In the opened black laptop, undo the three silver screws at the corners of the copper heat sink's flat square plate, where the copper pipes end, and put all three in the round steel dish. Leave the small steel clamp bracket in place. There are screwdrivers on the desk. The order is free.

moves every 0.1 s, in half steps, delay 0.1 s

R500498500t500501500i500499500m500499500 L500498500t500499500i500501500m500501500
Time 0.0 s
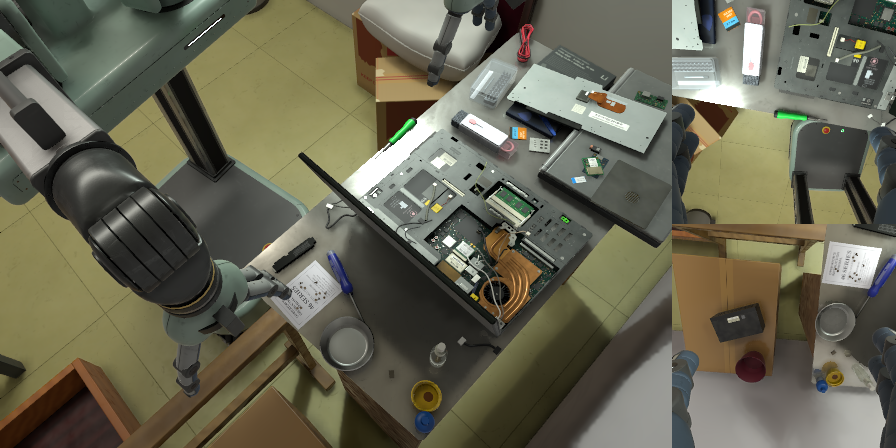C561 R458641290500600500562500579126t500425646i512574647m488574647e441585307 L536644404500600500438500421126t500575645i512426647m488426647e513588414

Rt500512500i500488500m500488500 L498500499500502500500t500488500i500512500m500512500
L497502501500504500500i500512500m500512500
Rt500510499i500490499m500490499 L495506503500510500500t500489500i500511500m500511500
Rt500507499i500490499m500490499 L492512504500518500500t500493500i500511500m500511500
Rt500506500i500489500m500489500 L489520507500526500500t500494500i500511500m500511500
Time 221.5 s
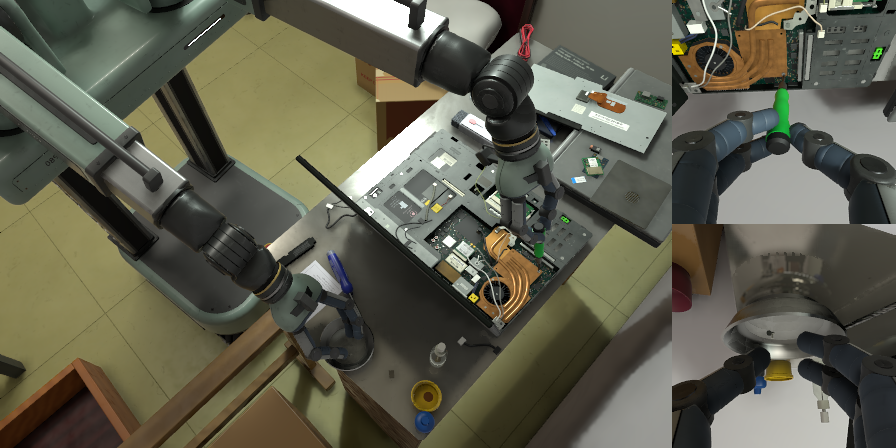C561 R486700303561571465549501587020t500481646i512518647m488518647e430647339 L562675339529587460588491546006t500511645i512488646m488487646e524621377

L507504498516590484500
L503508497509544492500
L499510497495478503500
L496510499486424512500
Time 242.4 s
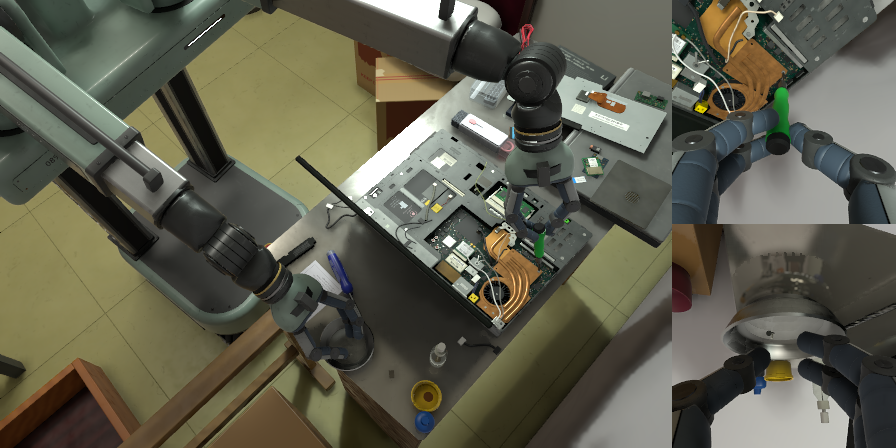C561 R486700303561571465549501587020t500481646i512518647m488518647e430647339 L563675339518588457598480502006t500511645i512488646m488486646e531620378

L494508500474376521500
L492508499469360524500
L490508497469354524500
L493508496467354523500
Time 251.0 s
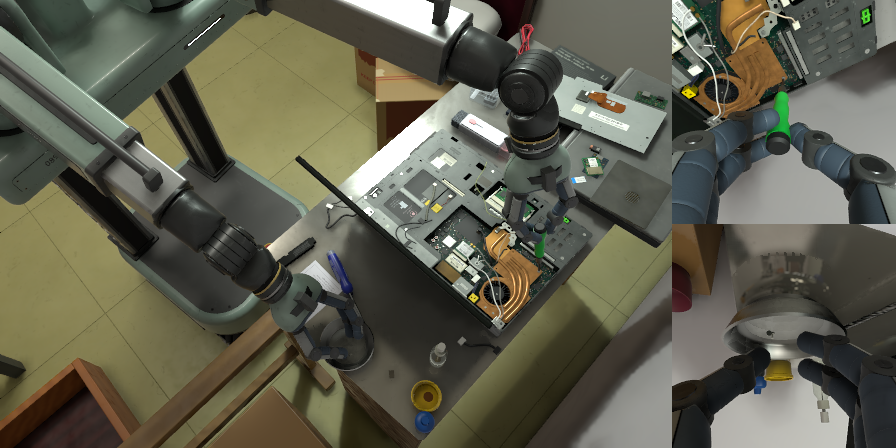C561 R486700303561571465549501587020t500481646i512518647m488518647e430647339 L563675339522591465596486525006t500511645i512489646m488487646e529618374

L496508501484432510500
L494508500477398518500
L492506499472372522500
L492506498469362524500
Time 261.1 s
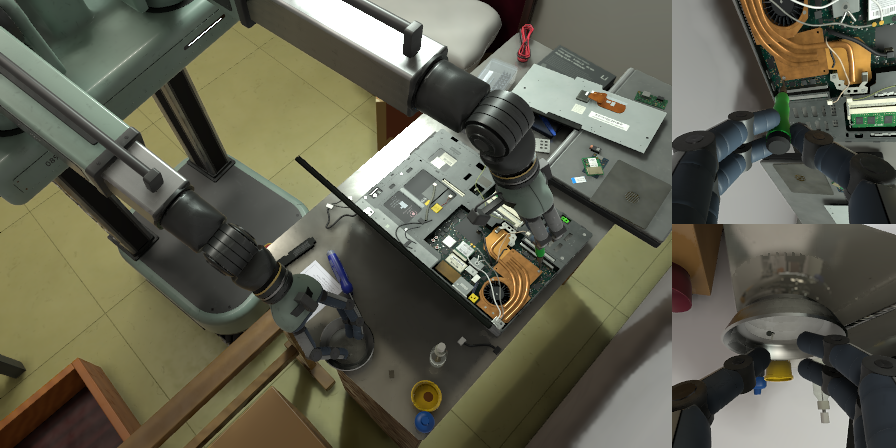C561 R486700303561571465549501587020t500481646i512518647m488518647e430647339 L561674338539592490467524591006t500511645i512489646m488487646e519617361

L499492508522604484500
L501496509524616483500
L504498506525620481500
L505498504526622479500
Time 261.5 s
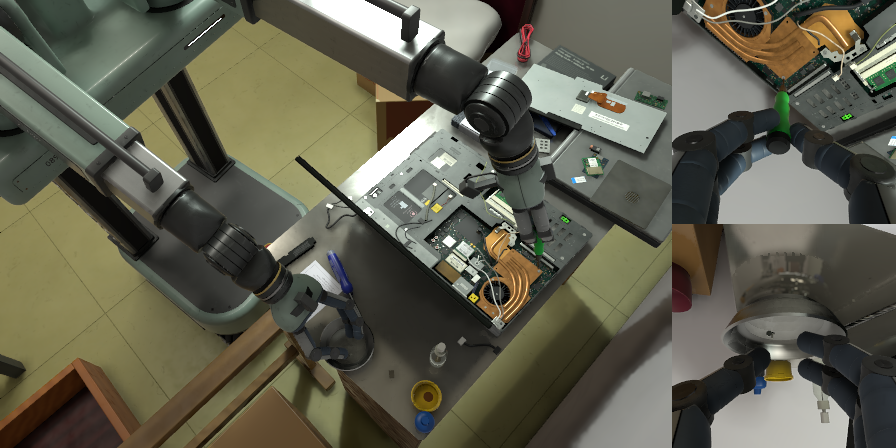C561 R486700303561571465549501587020t500481646i512518647m488518647e430647339 L561674339536590476536510593006t500511645i512489646m488487646e519617369

L506498502526622479500
L506498502526622479500
L506500500525622481500
L506500500523616480500
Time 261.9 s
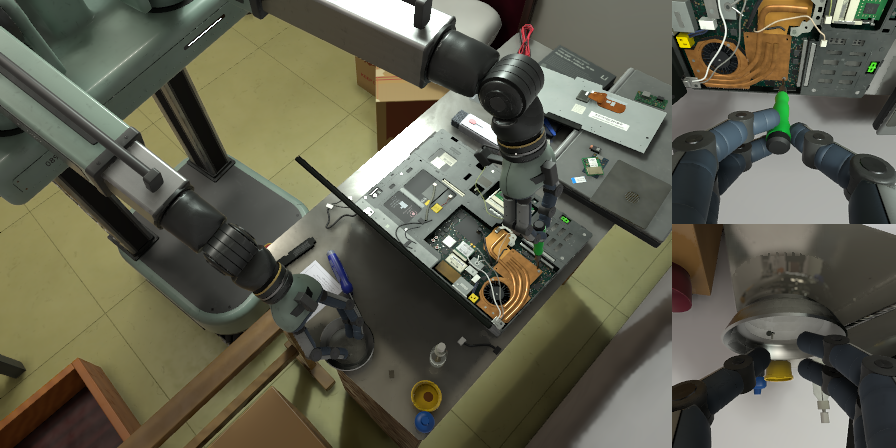C561 R486700303561571465549501587020t500481646i512518647m488518647e430647339 L562674339528591468583494556006t500511645i512489646m488487646e525617373

L505500497515584486500
L501498498509548492500
L500498500503518497500
hold
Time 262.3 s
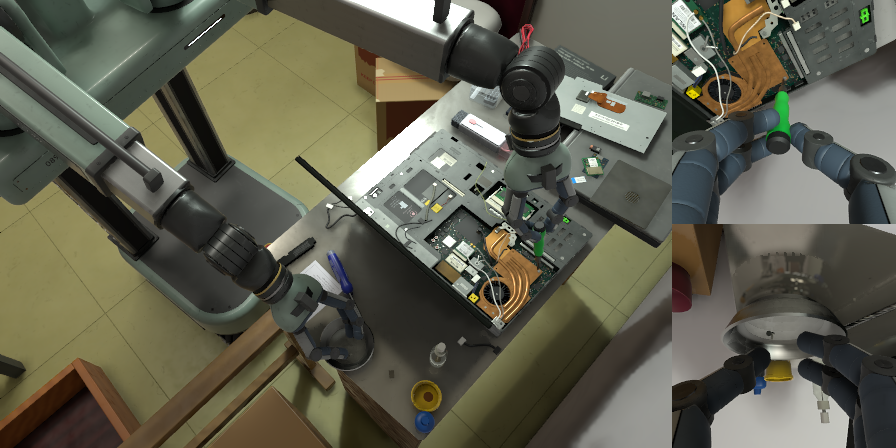C561 R486700303561571465549501587020t500481646i512518647m488518647e430647339 L562674339521591465597486521006t500511645i512489646m488487646e529617374

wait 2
L501500498
L503502497
hold
L503504499
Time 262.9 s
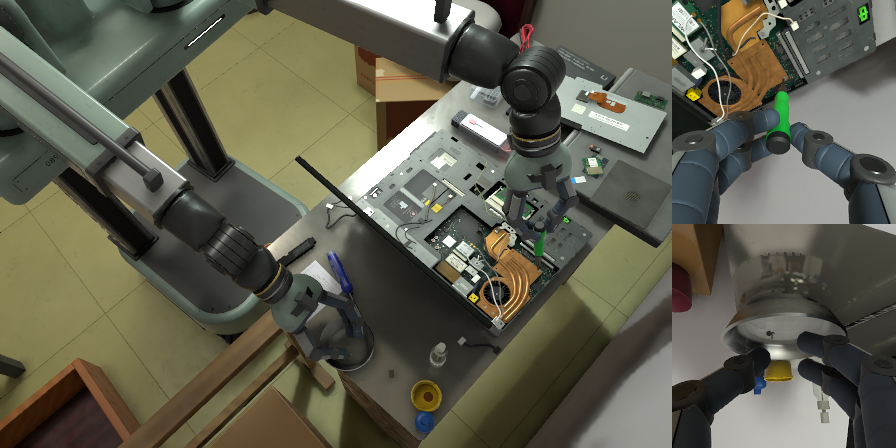C561 R486700303561571465549501587020t500481646i512518647m488518647e430647339 L563674339521591465597486521006t500511645i512489646m488487646e529617374

hold
L500504500
hold
hold
hold
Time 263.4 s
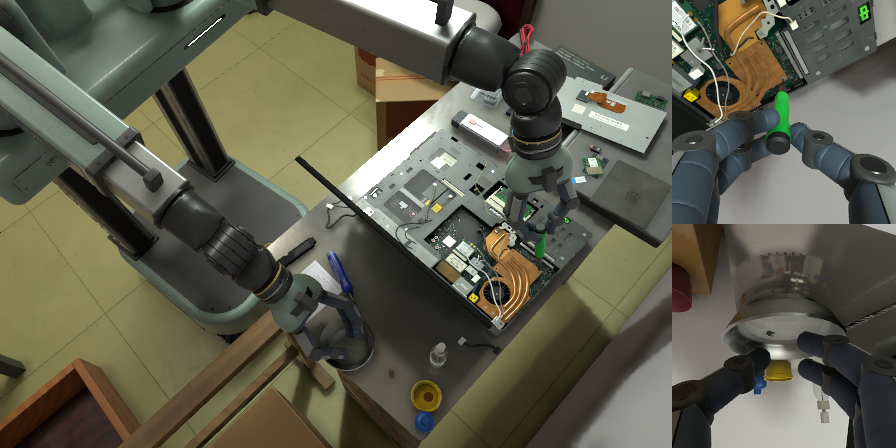C561 R486700303561571465549501587020t500481646i512518647m488518647e430647339 L563675338521591465597486521006t500511645i512489646m488487646e530618374

L500502500500496500500
L499506502497486503500
L497506501489448509500
L496508501480404517500
L492508499474372521500
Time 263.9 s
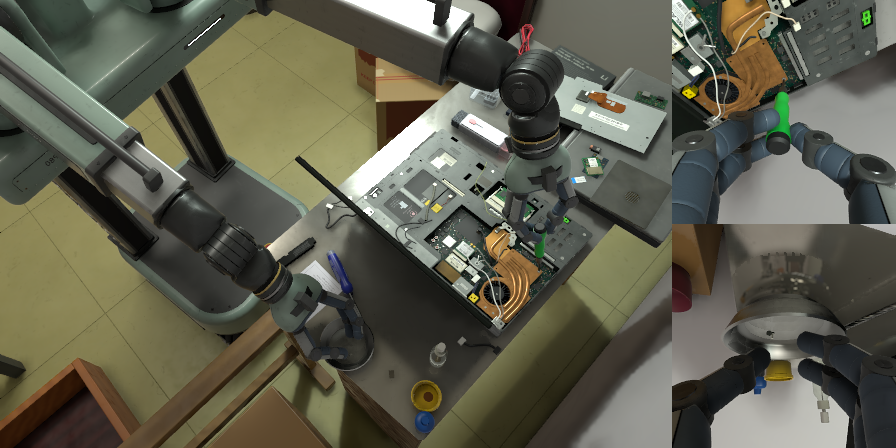C561 R486700304561571465549501587020t500481646i512518647m488518647e430647339 L563675339524591465593489535006t500511645i512489646m488487646e527619374

L492508498471356524500
L493506496469352524500
L496506494469350524500
L494506492469350524500
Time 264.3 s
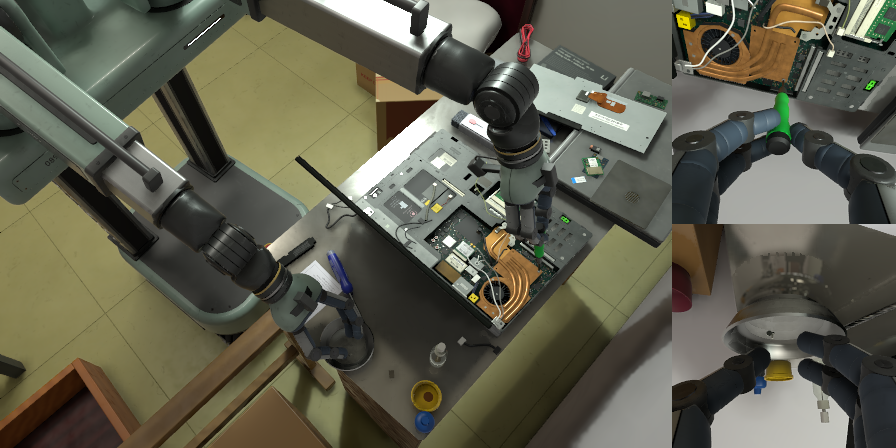C561 R486700304561571465549501587020t500481646i512518647m488518647e430647339 L562676339536590475540509591006t500511645i512489646m488487646e520619368

L496506492472356522500
L497506495478396516500
L499506497489442509500
L501506498
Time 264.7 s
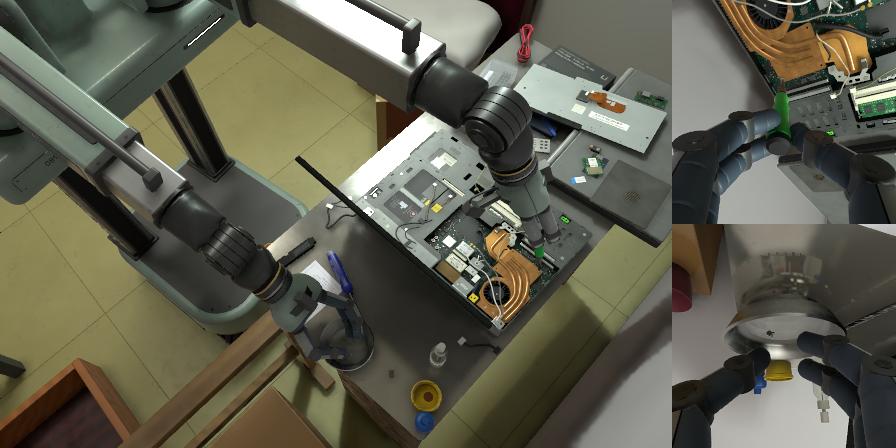C561 R486700303561571465549501587020t500481646i512518647m488518647e430647339 L561676339539592489469524592006t500511645i512489646m488487646e519618361

hold
hold
L501504498500498500500
hold
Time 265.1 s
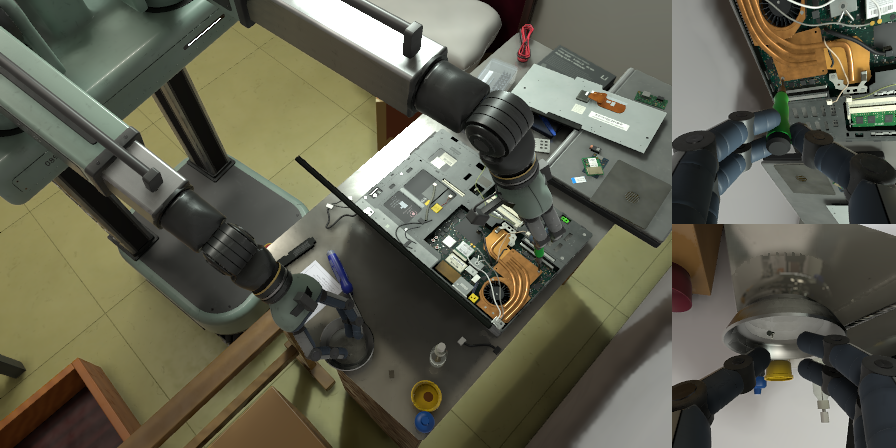C561 R486700303561571465549501587020t500481646i512518647m488518647e430647339 L561676339539592490464525590006t500511645i512489646m488487646e519618361

hold
hold
L497504503497496497500
L492502506496500494500
L491502508502534486500
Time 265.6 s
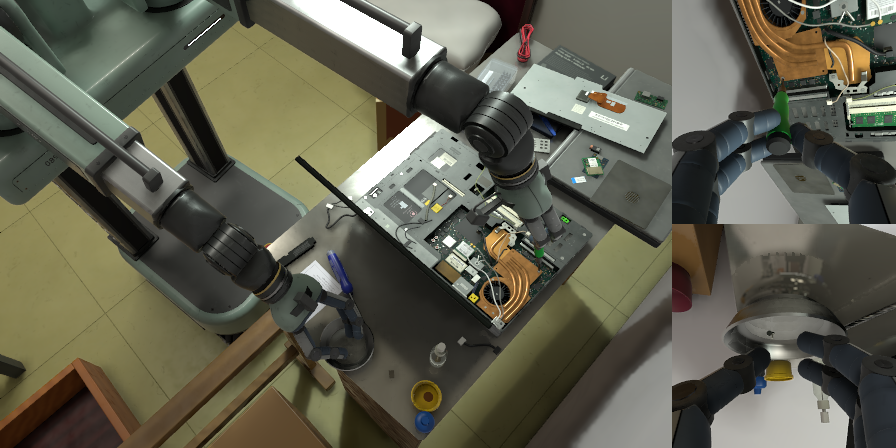C561 R486700303561571465549501587020t500481646i512518647m488518647e430647339 L561676339540591490463526589006t500511645i512489646m488487646e517619362

L495502509515578480500
L499502508525612474500
L504500508530626472500
L504500506532630472500
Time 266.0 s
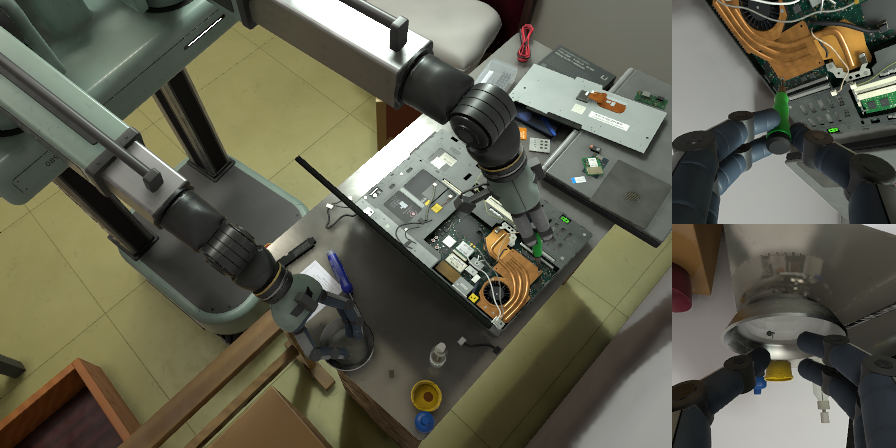C561 R486700303561571465549501587020t500481646i512518647m488518647e430647339 L560676340543588479506520598006t500511645i512489646m488487646e515621369

L507498504534632473500
L508498502534632473500
L508498501534632473500
L507496498534632473500
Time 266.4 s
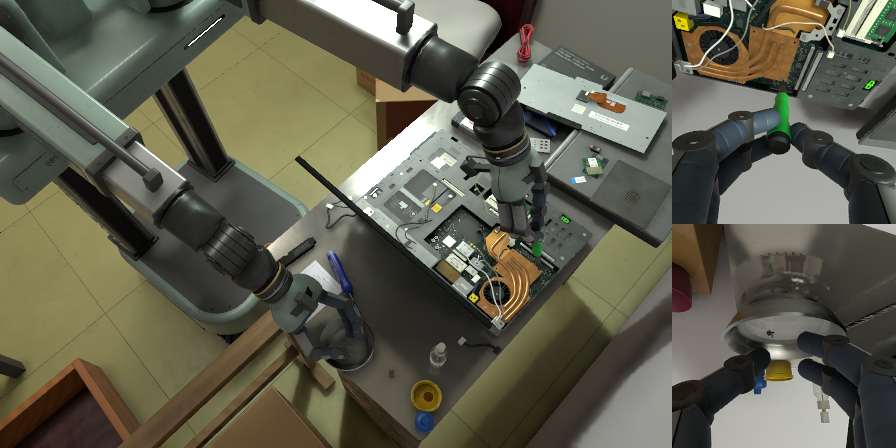C561 R486700303561571465549501587020t500481646i512518647m488518647e430647339 L561676340535587466573497569006t500511645i512489646m488487646e520621376

L510496495533624477500
L511498493523578488500
L511500491511520504500
L506504494494450517500
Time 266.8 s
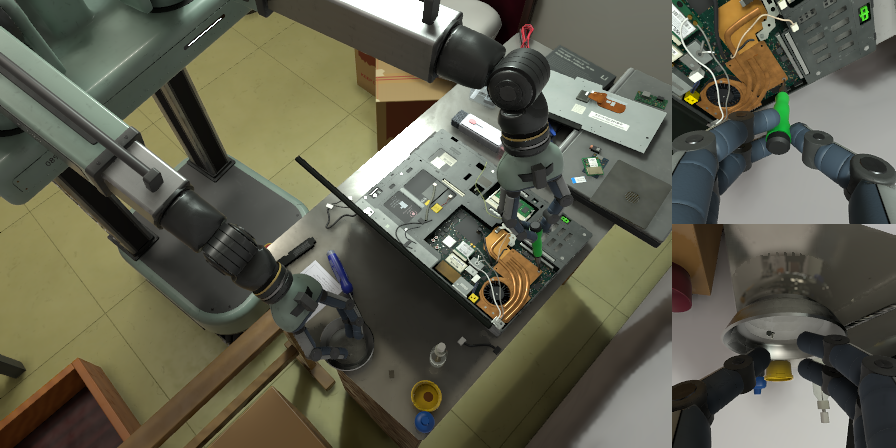C561 R486700303561571465549501587020t500481646i512518647m488518647e430647339 L562675339523590462597481514006t500511645i512489646m488487646e528619376

L501506496482398524500
L496506499473364525500
L492506498471350526500
L493506496469346526500
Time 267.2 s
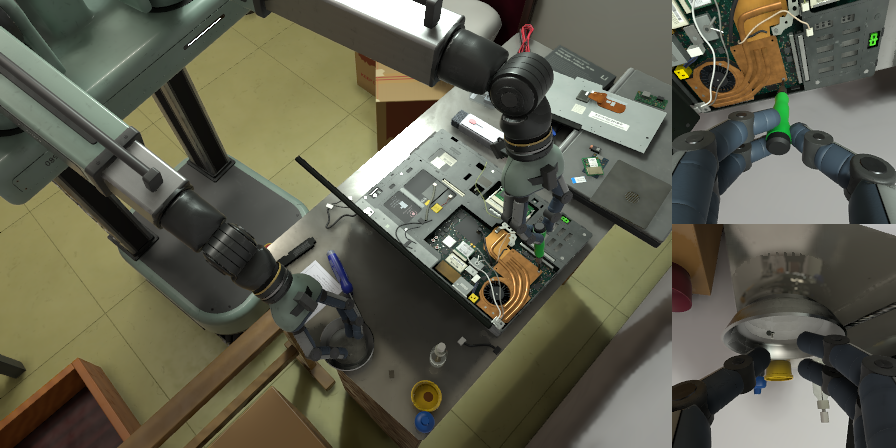C561 R486700304561571465549501587020t500481646i512518647m488518647e430647339 L562675339530590468578496563006t500511645i512489646m488487646e523619372

L494506494469346526500
L494506494469346524500
L496506492470352522500
L497506495478392516500
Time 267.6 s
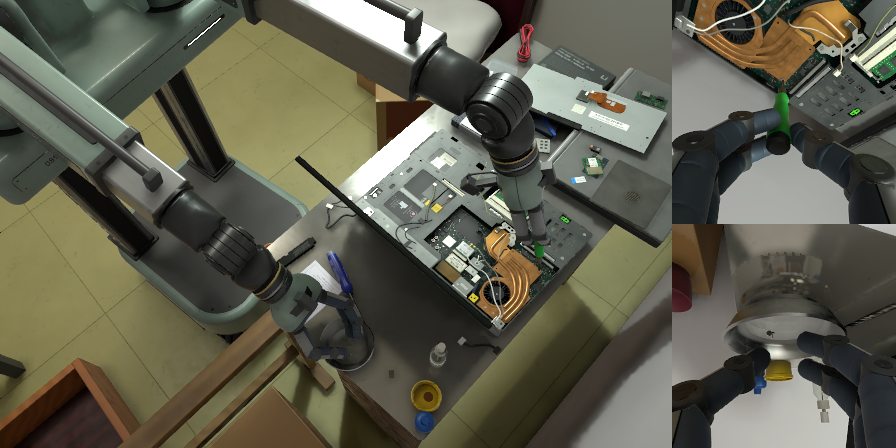C561 R486700304561571465549501587020t500481646i512518647m488518647e430647339 L561676339538591483503517598006t500511645i512489646m488487646e519619364

L499506497487438508500
L501506498
hold
hold
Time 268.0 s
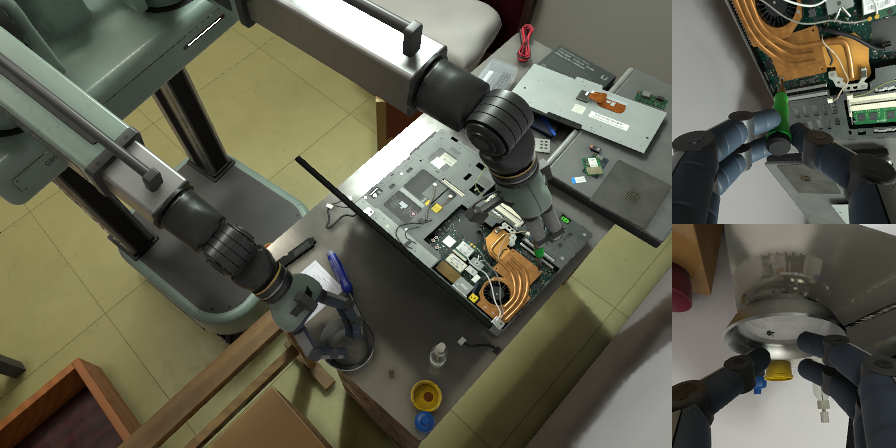C561 R486700304561571465549501587020t500481646i512518647m488518647e430647339 L561676339539592490467524591006t500511645i512489646m488487646e519618361

hold
L495504503494482498500
L492502506489476496500
L491502508497516489500
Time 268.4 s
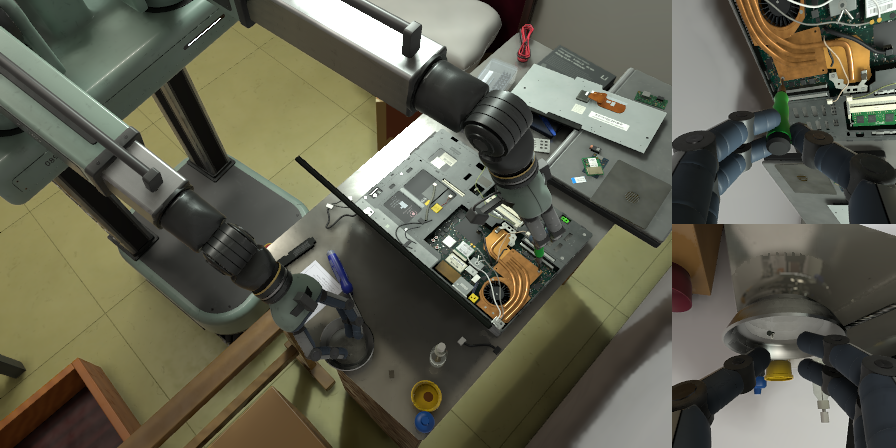C561 R486700303561571465549501587020t500481646i512518647m488518647e430647339 L560676339540591490461527588006t500511645i512489646m488487646e517619361

L495502509512572481500
L499502508528618473500
L502500507533638469500
L506498506535644469500
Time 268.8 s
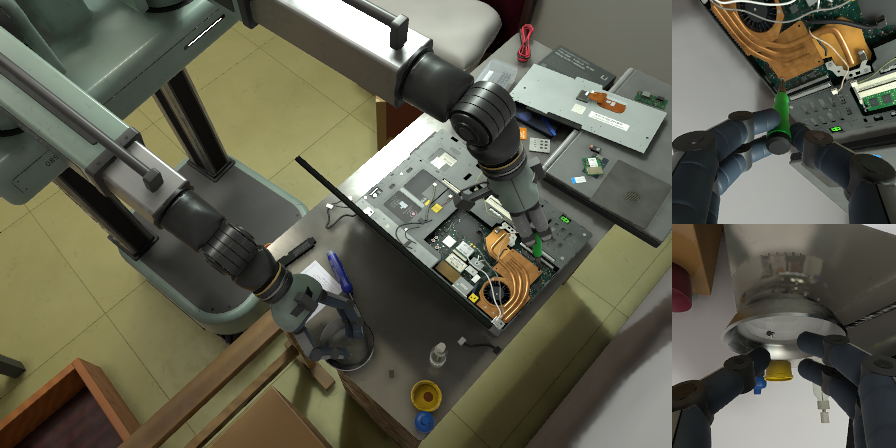C561 R486700303561571465549501587020t500481646i512518647m488518647e430647339 L560676340542588478512519597006t500511645i512489646m488487646e515621369

L507498504537646470500
L508498502538646468500
L508496501538646468500
L509496497537646470500
